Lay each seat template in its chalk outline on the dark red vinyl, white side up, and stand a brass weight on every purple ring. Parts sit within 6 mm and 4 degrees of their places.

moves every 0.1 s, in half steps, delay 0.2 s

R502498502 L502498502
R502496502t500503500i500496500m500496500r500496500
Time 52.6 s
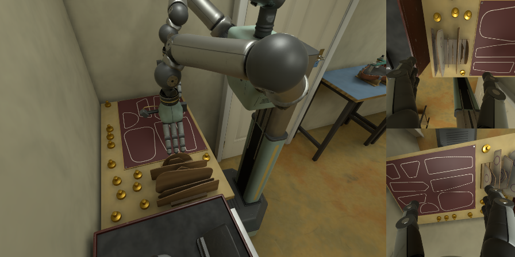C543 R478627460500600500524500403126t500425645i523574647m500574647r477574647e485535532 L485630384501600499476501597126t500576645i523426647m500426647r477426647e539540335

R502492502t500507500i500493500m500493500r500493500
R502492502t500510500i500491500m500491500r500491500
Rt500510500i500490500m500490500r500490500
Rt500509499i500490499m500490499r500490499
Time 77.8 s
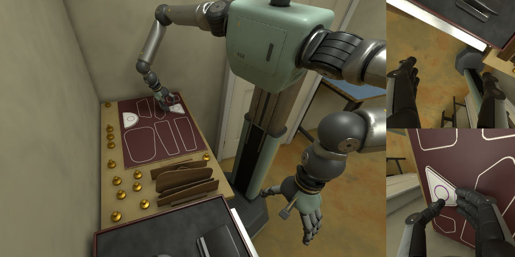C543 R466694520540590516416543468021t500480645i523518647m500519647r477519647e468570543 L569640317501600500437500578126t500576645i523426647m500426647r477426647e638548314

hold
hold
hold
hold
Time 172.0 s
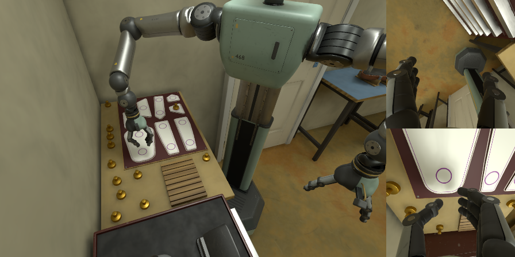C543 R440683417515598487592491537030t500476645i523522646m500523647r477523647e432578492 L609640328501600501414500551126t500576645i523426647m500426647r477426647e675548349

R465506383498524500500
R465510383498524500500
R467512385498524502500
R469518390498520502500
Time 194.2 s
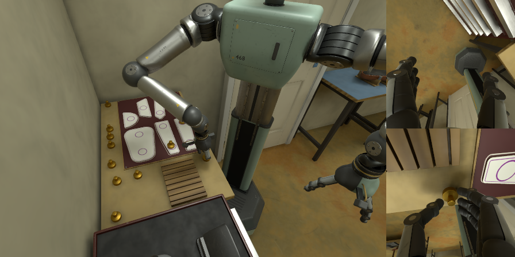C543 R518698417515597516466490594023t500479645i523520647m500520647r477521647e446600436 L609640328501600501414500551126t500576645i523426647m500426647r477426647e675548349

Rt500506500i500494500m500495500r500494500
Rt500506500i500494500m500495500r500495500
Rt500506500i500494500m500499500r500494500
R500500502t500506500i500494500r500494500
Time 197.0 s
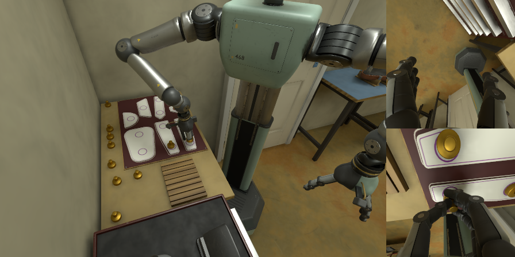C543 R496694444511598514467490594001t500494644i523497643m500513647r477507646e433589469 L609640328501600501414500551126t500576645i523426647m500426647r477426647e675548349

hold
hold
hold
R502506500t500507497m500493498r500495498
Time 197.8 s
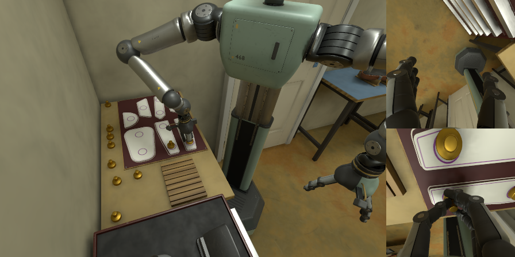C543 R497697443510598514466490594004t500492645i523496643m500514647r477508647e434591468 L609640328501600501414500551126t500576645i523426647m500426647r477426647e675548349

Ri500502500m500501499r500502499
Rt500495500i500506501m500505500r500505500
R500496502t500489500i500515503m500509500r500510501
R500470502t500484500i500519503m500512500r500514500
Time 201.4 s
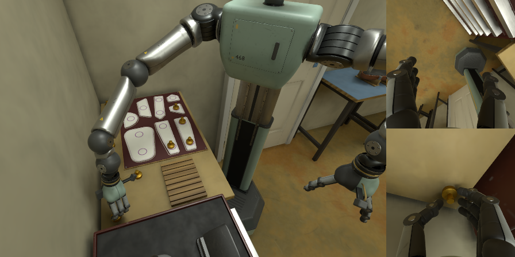C543 R429696345493598480576492435024t500478645i523520646m500520647r477521646e450594425 L609640328501600501414500551126t500576645i523426647m500426647r477426647e676548349

R500508504t500506500i500495500m500495500
Rt500506500i500495500m500495500r500495500
Rt500506500i500495500m500495500r500495500
Rt500501500i500495500m500499500r500495500
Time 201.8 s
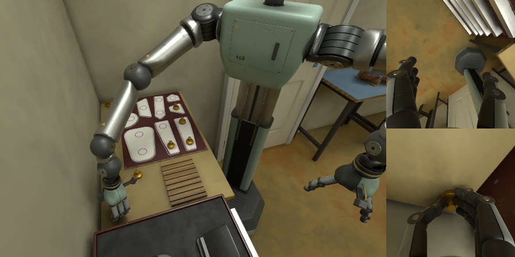C543 R429700345493598480576492435012t500485645i523514647m500514647r477516646e452595424 L609640328501600501414500551126t500576645i523426647m500426647r477426647e676548349

Ri500495500r500495500
Ri500495500m500500499r500495500
Ri500495500r500495500
Rr500495500
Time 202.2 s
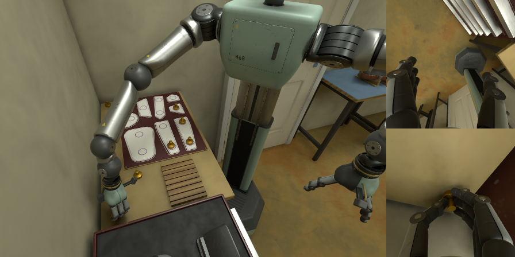C543 R429700345493598480576492435010t500486646i523508647m500514647r477510647e452595424 L609640328501600501414500551126t500576645i523426647m500426647r477426647e676548349

Rt500505498i500499499m500498499r500499499
Rt500509496i500498498m500495498r500498498
Rt500510496i500498498
Ri500498499m500494498r500498499
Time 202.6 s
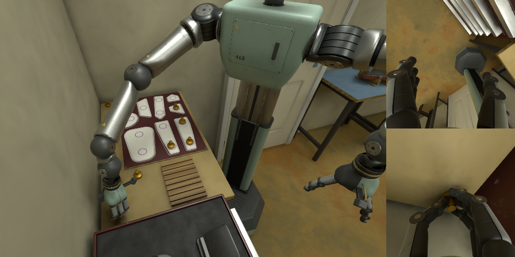C543 R429700345493598480576492435009t500487645i523504646m500514646r477506646e452595424 L609640328501600501414500551126t500576645i523426647m500426647r477426647e676548349

R500496504t500509497i500498500m500493498r500497499
Rt500510496i500497499m500491497r500496498
R500494504t500510495m500490497r500495498
R500490504t500511495i500497499m500489496r500494498
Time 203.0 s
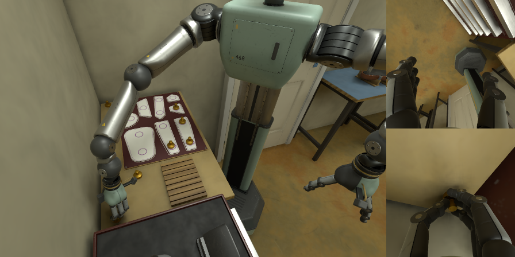C543 R429700345493598480576492435007t500490644i523502645m500515647r477506645e452595424 L609640328501600501414500551126t500576645i523426647m500426647r477426647e676548349

R500480502m500489496
R501470508
R505456530t500511495i500499499m500488496
R507446558502500500500t500512494i500499499e450474563
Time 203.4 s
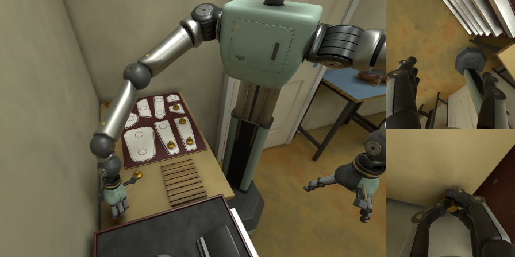C543 R429697345493598480576492435005t500491644i523499644m500514647r477504645e450594425 L609640328501600501414500551126t500576645i523426647m500426647r477426647e676548349

R511452591502500498500t500514493i500498499m500487495r500494497e442474588
R513468613i500498499m500486495r500493497e446480606
R514482625502500498500t500514493
R516488625m500486494
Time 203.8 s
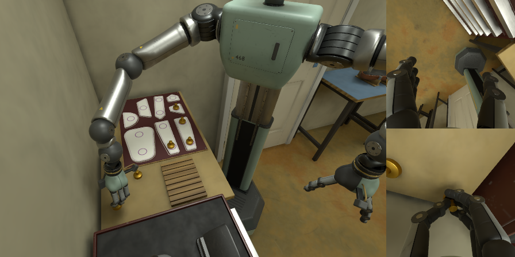C543 R431688359493598481576493435004t500492644i523497643m500514647r477504645e437589445 L609640328501600501414500551126t500576645i523426647m500426647r477426647e676548350

R518492623502500496500
R518494621
R516498621504498498500
R516500623
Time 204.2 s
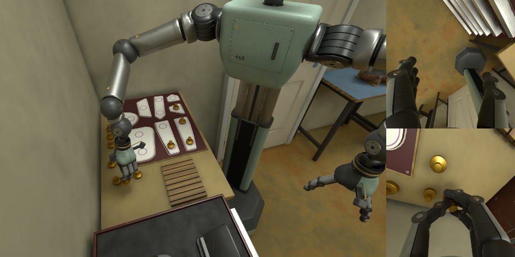C543 R434686385494598482576492435004t500492644i523496642m500513647r477504645e432585470 L609640328501600501414500551126t500576645i523426647m500426647r477426647e676548349

R518504623502500498500
R518510623502500498500
R515516613502500498500
R514524605502500498500
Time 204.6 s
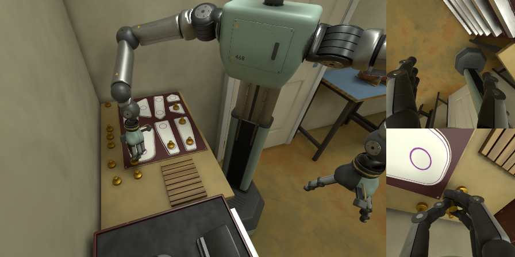C543 R437687412495599484576493435004t500492644i523496642m500513647r477504645e432579491 L609640328501600501414500551126t500576645i523426647m500426647r477426647e675548349

R509532569
R505534532
R503522508
hold
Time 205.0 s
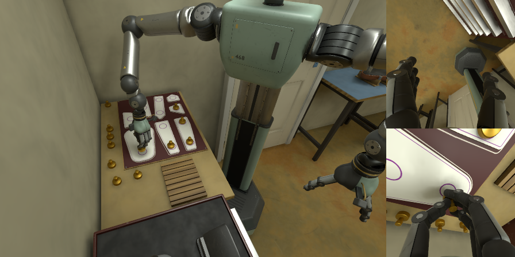C543 R439693430496599484576493435004t500492644i523496642m500513647r477504645e434576501 L609640328501600501414500551126t500576645i523426647m500426647r477426647e675548349

Rm500485494
hold
hold
hold
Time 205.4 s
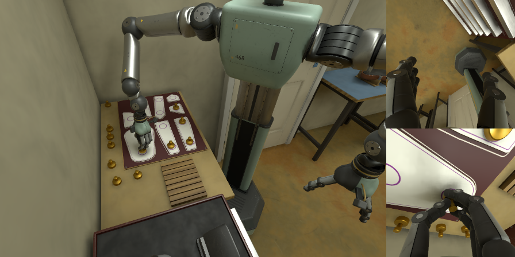C543 R440695431496599485576493435004t500492644i523496642m500513647r477504645e434576501 L609640328501600501414500551126t500576645i523426647m500426647r477426647e675548349

R500506502t500507497m500492497r500497499
R498512502t500501500m500499500r500499500
R500512502t500499500i500501500m500501500r500501500
R500506502
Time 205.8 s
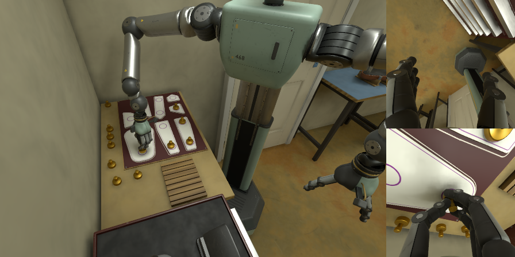C543 R440696431496599485576493435005t500491644i523496642m500513647r477504645e434577500 L609640328501600501414500551126t500576645i523426647m500426647r477426647e675548349

R502502502t500500499i500502500m500501499r500501499
Rt500499500r500502500
Rt500495500i500506501m500505500r500506501
R502494502t500489500i500516503m500509500r500514501
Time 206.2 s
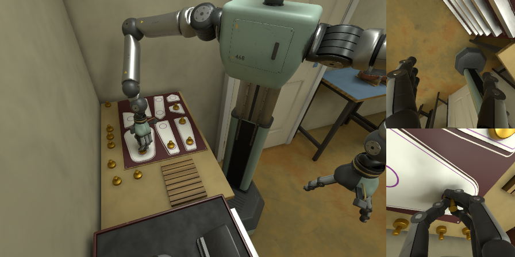C543 R439697431496599484576493435008t500490644i523498642m500516647r477505645e434577500 L609640328501600501414500551126t500576645i523426647m500426647r477426647e675548349

R502472502t500486500i500520504m500512500r500519501
R498450496t500490501i500518503m500507500r500516501
R483446465500496500500m500502500r500507501
R465458429502488498500i500506501m500498500r500500501e485506447
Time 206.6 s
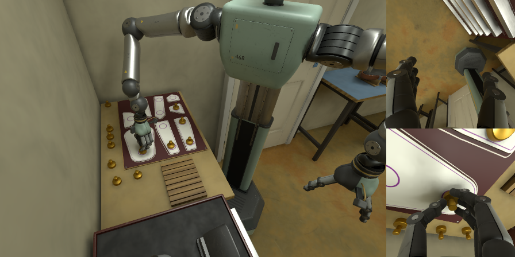C543 R439693431496599484576493435028t500479644i523514645m500525647r477520646e434575501 L609640328501600501414500551126t500576645i523426647m500426647r477426647e675548349

R455476404504484498500t500499500m500497500r500498500e482524417
R448488392506482497500m500497500e485532401
R450500392506480497500e490532392
R448502392504480498500
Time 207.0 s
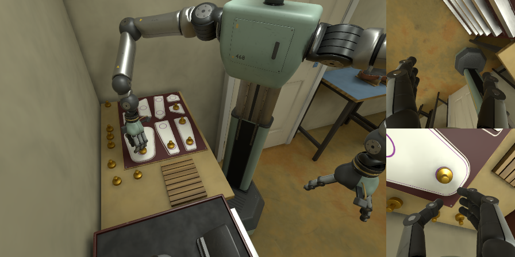C543 R432686415499599486581492442031t500476645i523522647m500524647r477523647e431579487 L609640328501600501414500551126t500576645i523426647m500426647r477426647e675548349

R452510402504482498500
R459518411502486500500
R475530444502492500500
R488532475
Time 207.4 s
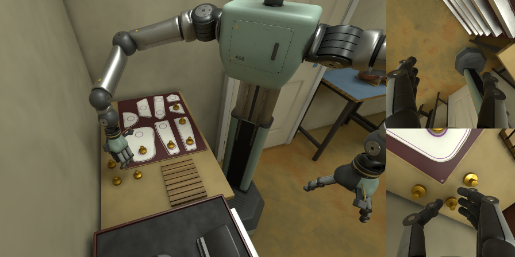C543 R421688392504599489588491454029t500476645i523522647m500523647r477523647e432585462 L609640328501600501414500551126t500576645i523426647m500426647r477426647e676548349

R496522496
R498506502498500502500
hold
hold
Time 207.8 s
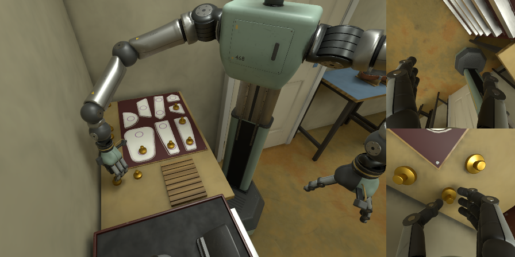C543 R418694386505599490589491456029t500476645i523522647m500523647r477523647e434587457 L609640328501600501414500551126t500576645i523426647m500426647r477426647e676548349

R500514502t500502500i500498500m500498500r500498500
R500528500t500505500i500495500m500495500r500495500
R500526500t500505500i500495500m500495500
R500516502t500505500i500495500m500495500r500495500
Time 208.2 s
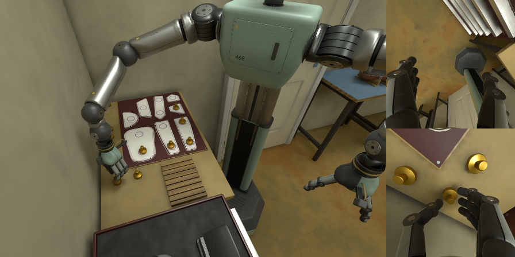C543 R418696386504599490589492456028t500476645i523521647m500522647r477522647e435589456 L609640328501600501414500551126t500576645i523426647m500426647r477426647e676548349

Rt500505500i500495500m500495500r500495500
Rt500505500i500495500m500495500r500495500
R502498502t500505500i500495500m500495500r500495500
Rt500505500i500494500m500495500r500495500
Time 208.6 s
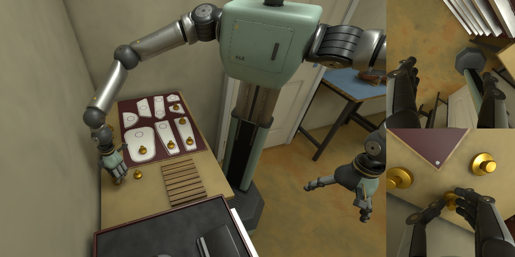C543 R418699386504599490590492456016t500482645i523515647m500516647r477516647e435590455 L609640328501600501414500551126t500576645i523426647m500426647r477426647e676548349

Rt500505500i500494500m500494500r500495500
Rt500501500i500494500m500499500r500495500
Ri500495500m500500499r500495500
Rt500502500i500499500m500497499r500497500
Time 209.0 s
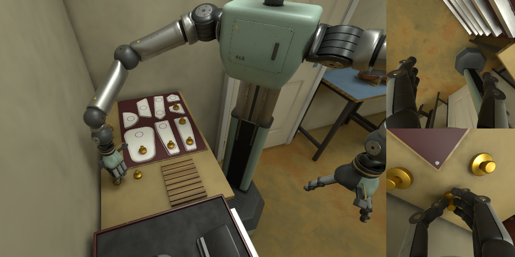C543 R418699386504599490590492456008t500487645i523508647m500512648r477510647e435590455 L609640328501600501414500551126t500576645i523426647m500426647r477426647e676548349

Rt500507497i500498498m500494498r500498498
Rt500512495i500496497m500491497r500496497
R500498502t500514493i500494497m500490496r500495497
Rt500512494
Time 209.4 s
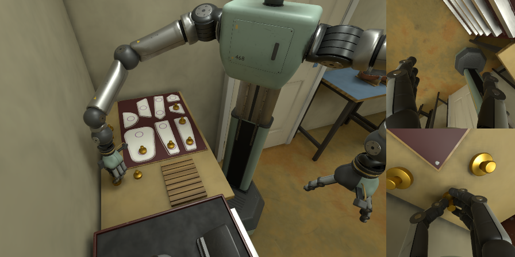C543 R418699386504599490589492456006t500488645i523505646m500512647r477507646e435590455 L609640328501600501414500551126t500576645i523426647m500426647r477426647e676548349

Rt500511495r500494498
Rm500490496
R502494502t500511495r500494497
R502490502r500493497
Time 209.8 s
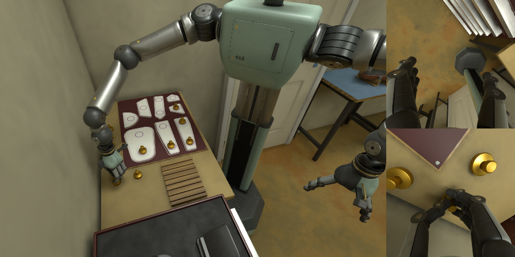C543 R418699386504599490589492456002t500491644i523500644m500511647r477507646e435590455 L609640328501600501414500551126t500576645i523426647m500426647r477426647e676548349

R500482502m500489496
R501472506
R507456529
R518446561
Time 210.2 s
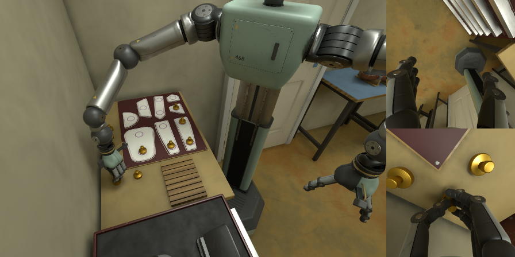C543 R418697386504599490589492456002t500491644i523500644m500511647r477506646e434589456 L609640328501600501414500551126t500576645i523426647m500426647r477426647e676548349

R525452594t500514493i500498499m500488495r500492496
R531466616t500515493i500497499m500487495r500491496
R532478624
R532484624
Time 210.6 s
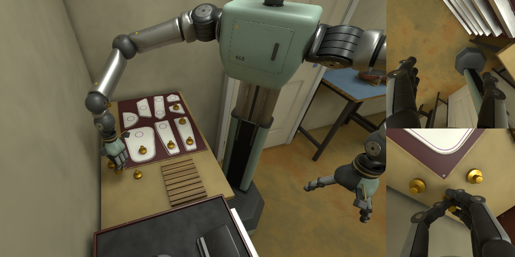C543 R422687401504599490590492456002t500491644i523499643m500511647r477506646e431582477 L609640328501600501414500551126t500576645i523426647m500426647r477426647e676549349

R534488621
R534490621
R534492623
R534494625
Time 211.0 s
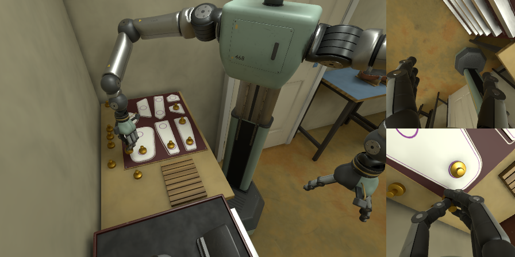C543 R428684427504599489590492456001t500492644i523497643m500511647r477506646e434572501 L609640328501600501414500551126t500576645i523426647m500426647r477426647e675548349

R534496623
R534498625
R534500623e542446566
R534502623t500513494m500486494e544450556
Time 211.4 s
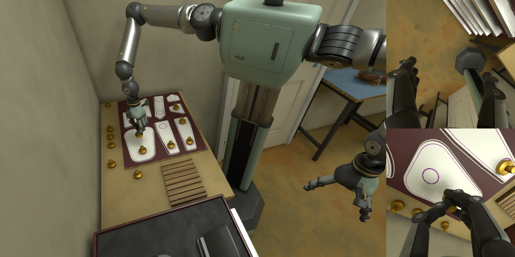C543 R435683454504599490590492456001t500492644i523497643m500511647r477506646e441559518 L609640328501600501414500551126t500576645i523426647m500426647r477426647e675548349

R534504623
R534506625
R534508621
R532512622e531468525
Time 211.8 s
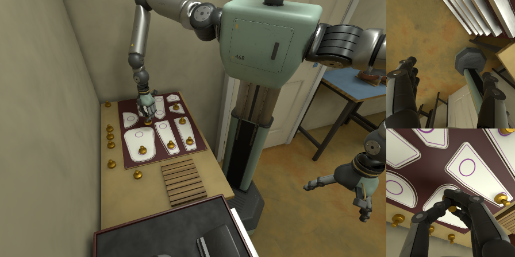C543 R443684481504599490590492457001t500492644i523497643m500511647r477506646e450547529 L609640328501600501414500551126t500576645i523426647m500426647r477426647e675548349

R531518618
R528526608
R519534573
R509536535
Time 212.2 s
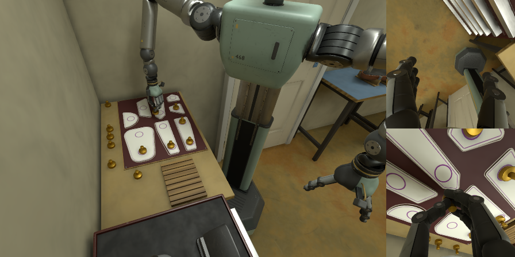C543 R450688507504599490590492457001t500492644i523497643m500511647r477506646e454543532 L609640328501600501414500551126t500576645i523426647m500426647r477426647e675548349

R505522510
R502506502
hold
hold
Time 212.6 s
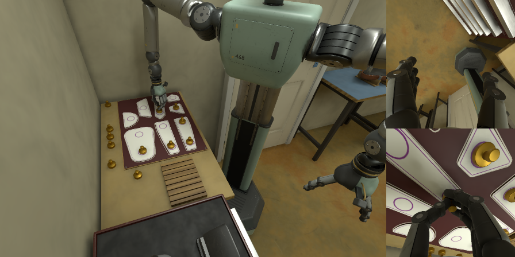C543 R451694514504599490590492457001t500492644i523497643m500511647r477506646e452547530 L609640328501600501414500551126t500576645i523426647m500426647r477426647e675548349

R502504502t500510495m500489495r500493497
R502510502t500503499m500496499r500498499
R502510502t500499500m500501500r500501500
R502506502i500501500
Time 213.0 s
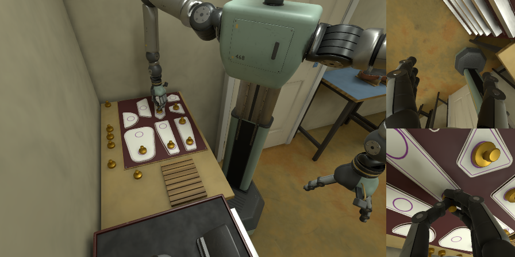C543 R451695514504599490590492457002t500492644i523497643m500511647r477507646e451548530 L609640328501600501414500551126t500576645i523426647m500426647r477426647e675548349

Ri500502500m500501500r500501500
Rt500499500m500501500r500501500
Rt500497500i500504501m500503500r500503500
R502494502t500492500i500511502m500506499r500508500
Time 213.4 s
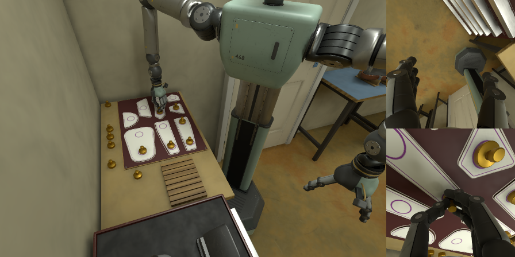C543 R451696514504599490590492457005t500490644i523498643m500513648r477508646e451549529 L609640328501600501414500551126t500576645i523426647m500426647r477426647e675548349

R500470500t500487500i500518503m500509499r500513500
R493446495t500487500i500519502m500509499r500514500
R463448467t500492501i500514502m500505500r500508501
R432466436498500502500i500508501r500503500e504492502
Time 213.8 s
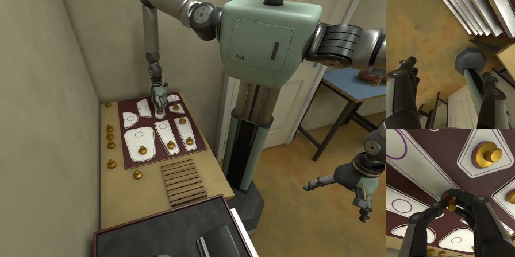C543 R451692514504599490590492457021t500481644i523511645m500519647r477518646e454543531 L609640328501600501414500551126t500576645i523426647m500426647r477426647e675548349

R412480418496500502500i500504501e491514495
R403490415494500503500r500499500e481526488
R402496417494500503500
R406498417494500503500
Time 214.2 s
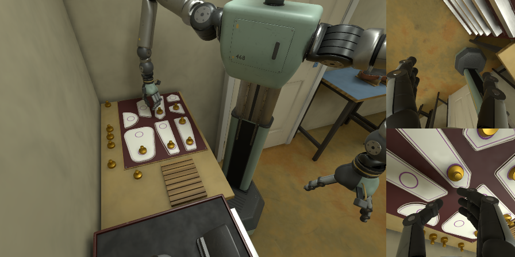C543 R436685500503599488590492457030t500475645i523521646m500523647r477523646e453544530 L609640328501600501414500551126t500576645i523426647m500426647r477426647e675548349

R408498416494500503500
R408500416494500505500
R410504416494500505500
R410508418494500503500
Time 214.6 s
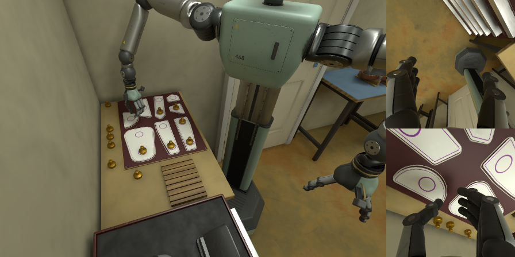C543 R414685481501599483590492457030t500475645i523522647m500523647r477522646e445554523 L609640328501600501414500551126t500576645i523426647m500426647r477426647e675548349

R410514420496500502500
R419520425496500502500
R447528451
R476530478
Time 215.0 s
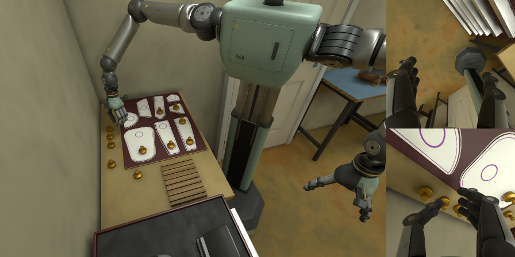C543 R394688463500598480590491457030t500475645i523522647m500523647r477522646e437566510 L609640328501600501414500551126t500576645i523426647m500426647r477426647e675548349

R495520494
R502506502
R502498504
R502498502500500502500
